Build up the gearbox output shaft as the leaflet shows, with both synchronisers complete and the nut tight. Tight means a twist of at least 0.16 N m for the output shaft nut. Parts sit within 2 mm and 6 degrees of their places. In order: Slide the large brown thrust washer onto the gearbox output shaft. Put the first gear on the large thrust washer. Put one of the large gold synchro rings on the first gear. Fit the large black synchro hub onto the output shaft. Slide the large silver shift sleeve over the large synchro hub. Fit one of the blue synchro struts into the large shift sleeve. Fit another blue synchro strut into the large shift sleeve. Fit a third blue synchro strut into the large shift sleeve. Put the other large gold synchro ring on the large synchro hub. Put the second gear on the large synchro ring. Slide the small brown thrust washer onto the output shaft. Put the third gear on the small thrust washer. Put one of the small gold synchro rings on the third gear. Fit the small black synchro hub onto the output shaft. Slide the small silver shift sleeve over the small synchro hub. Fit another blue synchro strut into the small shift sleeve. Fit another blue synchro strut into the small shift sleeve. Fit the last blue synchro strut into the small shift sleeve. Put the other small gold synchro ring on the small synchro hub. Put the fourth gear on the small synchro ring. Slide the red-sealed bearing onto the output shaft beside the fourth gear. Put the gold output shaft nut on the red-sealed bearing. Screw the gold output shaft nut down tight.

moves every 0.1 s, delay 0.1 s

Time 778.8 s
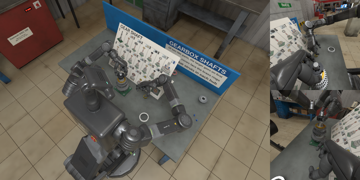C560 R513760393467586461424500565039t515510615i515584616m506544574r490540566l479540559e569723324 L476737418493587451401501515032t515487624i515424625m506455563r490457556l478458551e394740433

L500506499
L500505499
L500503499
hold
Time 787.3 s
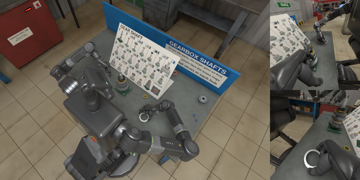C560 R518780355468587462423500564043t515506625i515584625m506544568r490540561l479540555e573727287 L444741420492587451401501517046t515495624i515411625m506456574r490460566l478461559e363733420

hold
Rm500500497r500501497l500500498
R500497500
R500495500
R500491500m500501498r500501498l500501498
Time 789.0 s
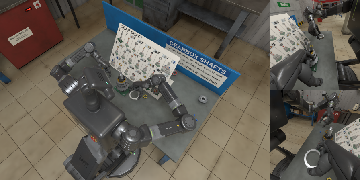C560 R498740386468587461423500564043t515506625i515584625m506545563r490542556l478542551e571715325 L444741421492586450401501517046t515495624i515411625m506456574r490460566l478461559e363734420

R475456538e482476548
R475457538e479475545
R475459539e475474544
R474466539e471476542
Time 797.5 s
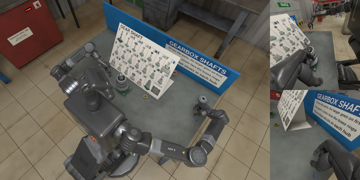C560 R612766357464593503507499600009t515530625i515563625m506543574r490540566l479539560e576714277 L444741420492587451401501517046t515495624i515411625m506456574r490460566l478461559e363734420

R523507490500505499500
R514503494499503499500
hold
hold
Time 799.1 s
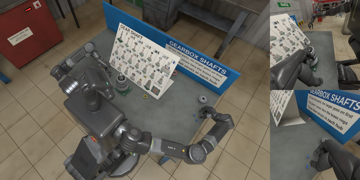C560 R618769355466594504512500599009t515530625i515563625m506543574r490540566l479539560e576715280 L444741420492587451401501517046t515495624i515411625m506456574r490460566l478461559e363734420

R488514511500499500500
R488518512
R490519509
R495515504e499503503
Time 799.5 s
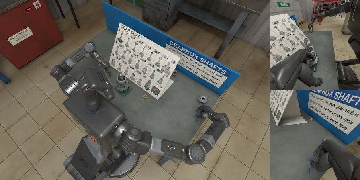C560 R614775359466594504511500599009t515530625i515563625m506543574r490540566l479539560e576718281 L444741420492587451401501517046t515495624i515411625m506456574r490460566l478461559e363734420

R499510501
R500506500
hold
hold
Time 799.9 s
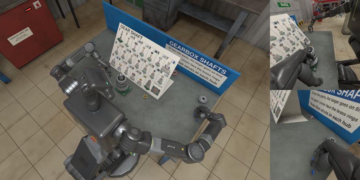C560 R613779359466594504511500599009t515530625i515563625m506543574r490540566l479539560e575718282 L444741420492587451401500517046t515495624i515411625m506456574r490460566l478461559e363733420

hold
Rt500506500i501495500
hold
Rt500506500i500495500
Rt500505500i500495500
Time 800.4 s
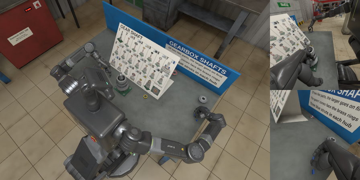C560 R613779359466594504511500599002t515534625i516560626m506543574r490540566l479539560e575718282 L444741420492587451401501517046t515495624i515411625m506456574r490460566l478461559e363733420

Rt500503499i500497499
Rt501506498i501494498m500500497r500500497l500500498
Rl501500497
Rt500508498i501493498m500500497r500500497
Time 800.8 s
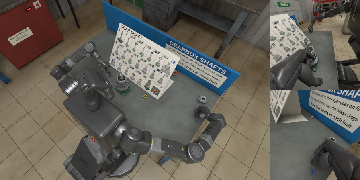C560 R613779359466594504511500599001t515535625i516558626m506544573r490540564l479539559e575718282 L444741420492587451401501517046t515495624i515411625m506456574r490460566l478461559e363733420

Rm500500497r500500497l501500497
Rm500500497r500500497
hold
Rt501507498m500500497r500501498l500501499
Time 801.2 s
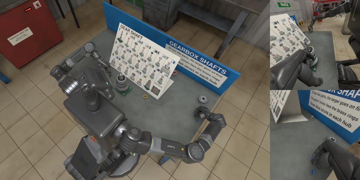C560 R613779359466594504511500599000t514536625i516558626m506544569r490540561l479539555e575718282 L444741420492587451401501517046t515495624i515411625m506456574r490460566l478461559e363733420

R499497500
R499494500
R499489500m500500499l500501499
R496486501
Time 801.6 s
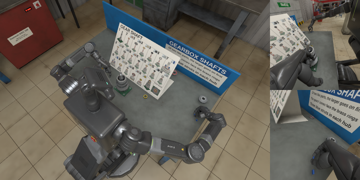C560 R613777359466594504511500599000t514536625i516558626m506544567r490541559l479540554e576718281 L444741420492587451401500517046t515495624i515411625m506456574r490460566l478461559e363733420

R488483505500501500500
R477481509500503500500
R464481514501505500500
R454482518501506500500
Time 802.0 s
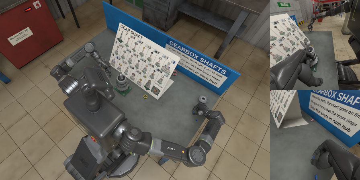C560 R605771363466594505515500599001t514536625i516558626m506544567r490541559l479541554e575714275 L444741420492587451401500517046t515495624i515411625m506456574r490460566l478461559e363733420

R447482521500506500500
R445481523500507500500
R444481523500507500500e500489493
R443481524500507501500e502491500
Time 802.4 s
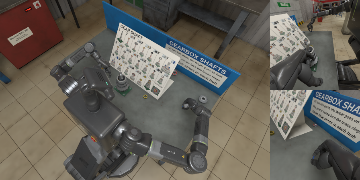C560 R584764371467594508524500597000t515536625i516558626m506544567r490541559l479541554e574710269 L444741420492587451401501517046t515495624i515411625m506456574r490460566l478461559e363734420

R443481524500507501500
R443481524500508501500
R444482523500508501500
R445482523500508501500
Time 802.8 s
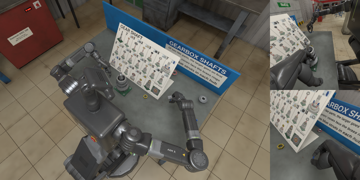C560 R561756380468594511534500594000t515536625i516558626m506544567r490541559l479541554e576710273 L444741420492587451401501517046t515495624i515411625m506456574r490460566l478461559e363734420

R444482523500507501500
R445481523500507500500
R445481523500508500500e505506549
R444481523500508500500e503504557
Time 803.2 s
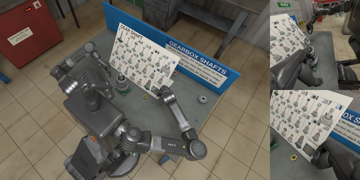C560 R538749389469594515543500590000t515536625i516558626m506544567r490541559l479541554e578713289 L444741420492587451401501517046t515495624i515411625m506456574r490460566l478461559e363734420

R444482523500507500500
R444482523500507501500
R444482523500508501500
R445481523500508500500e479495576
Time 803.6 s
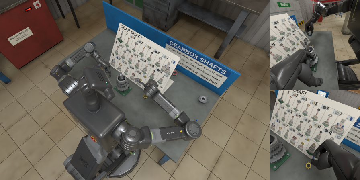C560 R515742399471594518552500585000t515536625i516558626m506544567r490541559l479541554e575714317 L444741420492587451401501517046t515495624i515411625m506456574r490460566l478461559e363734420

R445482522500507500500e472491574
R445482522500507500500e465489571
R448483520500507500500e462486563
R454485517500506500500e465475551
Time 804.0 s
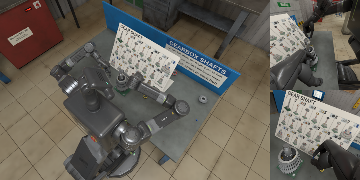C560 R493735408473594521560500580000t515536625i516558626m506544567r490541559l479541554e561710345 L444741421492587451401501517046t515495624i515411625m506456574r490460566l478461559e363733420

R463494514501504500500e471479537
R472503512501503500500e475491527
R484511508
R492512505
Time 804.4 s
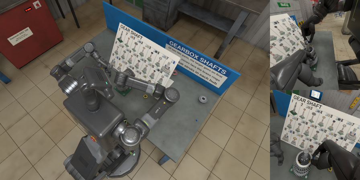C560 R481736413474594522564499577000t515536625i516558626m506544567r490541559l479541554e551705356 L444741421492587450401501517046t515495624i515411625m506456574r490460566l478461559e363734420

R497508502
hold
hold
hold
hold
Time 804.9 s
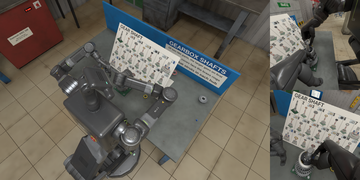C560 R480738414474594522564500577000t515536625i516558626m506544567r490541559l479541554e550707357 L444741421492587450401501517046t515495624i515411625m506456574r490460566l478461559e363734420

R501499498
R502499497
hold
hold
hold
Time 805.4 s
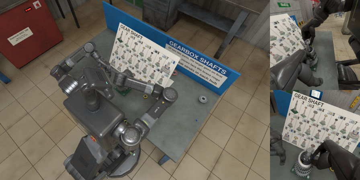C560 R481738413474594522564500577000t515536625i516558626m506544567r490541559l479541554e551707356 L444741420492587450401501517046t515495624i515411625m506456574r490460566l478461559e363734420

R500500500500502500500
R500502500500504500500
R500503499
R500503499
R501502499
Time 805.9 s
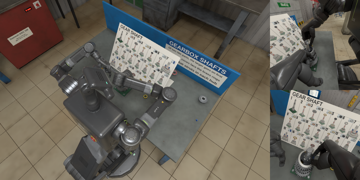C560 R480739413475594523567500574000t515536625i516558626m506544567r490541559l479541554e549707357 L444741421492587450401501517046t515495624i515411625m506456574r490460566l478461559e363734420

R501503499
R500503499
R500502500
hold
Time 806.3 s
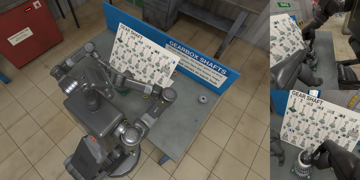C560 R480740413475594523567500574000t515536625i516558626m506544567r490541559l479541554e549708357 L444741420492587450401501517046t515495624i515411625m506456574r490460566l478461559e363734420

R500500499
hold
hold
Rt502507498
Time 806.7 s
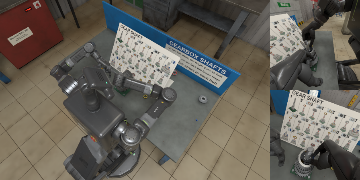C560 R480741414475594523567500574000t514536625i516558626m506544567r490541559l479541554e549708357 L444741421492587450401501517046t515495624i515411625m506456574r490460566l478461559e363734420

Rt501504499i500496499
Rt499500500i500499500
Rt500499500i500501500
Rt500498500i500502500
